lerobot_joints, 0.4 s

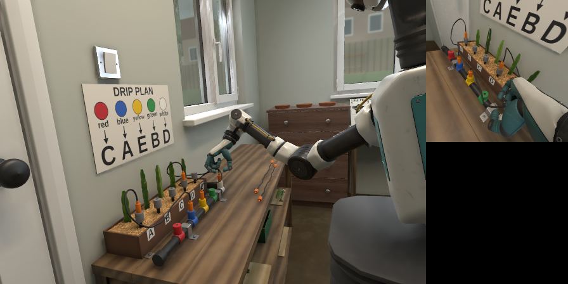R joints 57 27 79 61 -102 -19, 612 -301 106, -19 28 -94, 82 58 0, 14, tips 17 27 106, 17 67 108, 6 44 74, -10 40 66, -21 39 59. Torso joints 188. Base. Camera 165 540 409, 48 -86 -18, -88 -47 -8
{"j1.pos": 57.2, "j2.pos": 27.2, "j3.pos": 78.6, "j4.pos": 61.1, "j5.pos": -102.3, "j6.pos": -18.6, "grip.pos": 14, "thumb_x.pos": 17.4, "thumb_y.pos": 26.5, "thumb_z.pos": 106.5, "index_x.pos": 17.2, "index_y.pos": 66.9, "index_z.pos": 107.7, "middle_x.pos": 6.4, "middle_y.pos": 43.7, "middle_z.pos": 73.7, "ring_x.pos": -10.1, "ring_y.pos": 40.4, "ring_z.pos": 65.9, "little_x.pos": -21.5, "little_y.pos": 38.8, "little_z.pos": 59.2, "t1.pos": 187.5, "forward.pos": 0.0, "left.pos": 0.0, "turn_left.pos": 0.0}

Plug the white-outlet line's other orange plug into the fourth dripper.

{"j1.pos": 57.2, "j2.pos": 27.2, "j3.pos": 78.6, "j4.pos": 61.1, "j5.pos": -102.3, "j6.pos": -18.6, "grip.pos": 7, "thumb_x.pos": 17.4, "thumb_y.pos": 31.5, "thumb_z.pos": 106.5, "index_x.pos": 17.5, "index_y.pos": 60.9, "index_z.pos": 107.8, "middle_x.pos": 5.6, "middle_y.pos": 43.7, "middle_z.pos": 74.6, "ring_x.pos": -10.1, "ring_y.pos": 40.3, "ring_z.pos": 65.5, "little_x.pos": -20.5, "little_y.pos": 38.8, "little_z.pos": 58.9, "t1.pos": 187.5, "forward.pos": -0.1, "left.pos": 0.2, "turn_left.pos": 0.0}
